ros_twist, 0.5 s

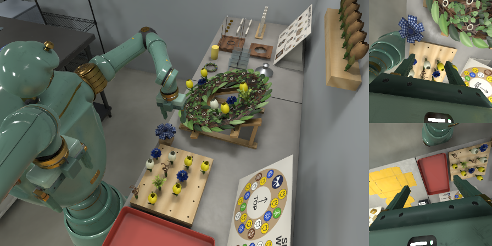R 307 -164 432, 0 0 -100, 0 100 0, 110. L 368 313 208, 10 0 -99, 99 1 10, 75. Base. Camera 662 -338 971, -24 62 -75, 94 35 -1

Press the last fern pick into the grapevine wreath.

right_twist: {linear: {x: 0.000, y: 0.000, z: 0.000}, angular: {x: 0.00, y: 0.00, z: 0.00}}
right_gripper: {position: 0.110}
left_twist: {linear: {x: 0.016, y: -0.196, z: -0.054}, angular: {x: 0.02, y: 0.13, z: 0.01}}
left_gripper: {position: 0.075}
cmd_vel: {linear: {x: 0.000, y: 0.000}, angular: {z: 0.000}}
